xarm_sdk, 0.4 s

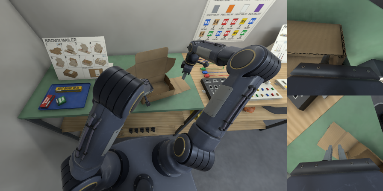R 524 -381 97, -1 0 -100, -81 59 0, 18. L 480 -50 23, 46 11 -88, -17 98 3, 31. Base. Head -9 56. Camera 41 -13 652, 55 -9 -83, -16 -99 0
right.set_servo_cartesian([523.8, -380.8, 97.1, 179.7, -0.2, -126.2])
right.set_gripper_position(139)
left.set_servo_cartesian([479.5, -50.1, 23.5, 178.0, 28.2, -170.9])
left.set_gripper_position(237)
base.move(0.0, 0.0, 0.0)
head.move(-9.0, 56.1)

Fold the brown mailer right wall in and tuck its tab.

right.set_servo_cartesian([531.3, -430.3, 66.1, 179.9, -0.1, -153.8])
right.set_gripper_position(0)
left.set_servo_cartesian([481.3, -48.6, 16.8, 177.6, 29.1, -171.0])
base.move(0.0, 0.1, 0.0)
head.move(-9.2, 56.1)
